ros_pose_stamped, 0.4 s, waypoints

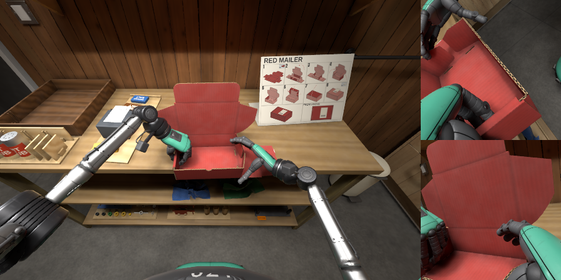R 443 -86 924, 8 84 -54, 94 12 32, 96, tips 15 -27 114, 21 120 115, 4 121 116, -13 122 112, -28 118 91. L 468 115 889, 1 13 -99, 4 99 13, 3, tips 17 -32 124, 25 -50 124, 4 -50 123, -12 -48 121, -28 -51 108. Base. Head 0 45. Camera 96 0 1402, 68 0 -73, 0 -100 0
right_pose: {position: {x: 0.4428, y: -0.0864, z: 0.9241}, orientation: {x: -0.522, y: -0.706, z: -0.409, w: 0.249}}
right_gripper: {position: 0.0960}
right_thumb: {thumb_x: 0.0151, thumb_y: -0.0275, thumb_z: 0.1139}
right_index: {index_x: 0.0210, index_y: 0.1203, index_z: 0.1146}
right_middle: {middle_x: 0.0041, middle_y: 0.1211, middle_z: 0.1159}
right_ring: {ring_x: -0.0127, ring_y: 0.1215, ring_z: 0.1121}
right_little: {little_x: -0.0284, little_y: 0.1179, little_z: 0.0915}
left_pose: {position: {x: 0.4679, y: 0.1149, z: 0.8894}, orientation: {x: 0.019, y: 0.998, z: 0.067, w: 0.004}}
left_gripper: {position: 0.0030}
left_thumb: {thumb_x: 0.0172, thumb_y: -0.0319, thumb_z: 0.1245}
left_index: {index_x: 0.0251, index_y: -0.0501, index_z: 0.1243}
left_middle: {middle_x: 0.0042, middle_y: -0.0497, middle_z: 0.1233}
left_ring: {ring_x: -0.0119, ring_y: -0.0483, ring_z: 0.1209}
left_little: {little_x: -0.0275, little_y: -0.0514, little_z: 0.1082}
base: {forward: 0.0000, left: 0.0000, turn_left: 0.000}
head: {pan: -0.001, tilt: 0.785}

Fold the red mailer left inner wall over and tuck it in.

right_pose: {position: {x: 0.4437, y: -0.0863, z: 0.9238}, orientation: {x: -0.522, y: -0.706, z: -0.409, w: 0.250}}
right_thumb: {thumb_x: 0.0155, thumb_y: -0.0276, thumb_z: 0.1137}
right_index: {index_x: 0.0209, index_y: 0.1200, index_z: 0.1152}
right_middle: {middle_x: 0.0041, middle_y: 0.1211, middle_z: 0.1158}
right_ring: {ring_x: -0.0130, ring_y: 0.1218, ring_z: 0.1120}
right_little: {little_x: -0.0284, little_y: 0.1174, little_z: 0.0923}
left_pose: {position: {x: 0.4679, y: 0.1160, z: 0.8821}, orientation: {x: 0.021, y: 0.997, z: 0.070, w: 0.002}}
left_gripper: {position: 0.0000}
left_thumb: {thumb_x: 0.0156, thumb_y: -0.0720, thumb_z: 0.1038}
left_index: {index_x: 0.0191, index_y: -0.0340, index_z: 0.1163}
left_middle: {middle_x: 0.0045, middle_y: -0.0456, middle_z: 0.1214}
left_ring: {ring_x: -0.0120, ring_y: -0.0456, ring_z: 0.1195}
head: {pan: -0.003, tilt: 0.785}
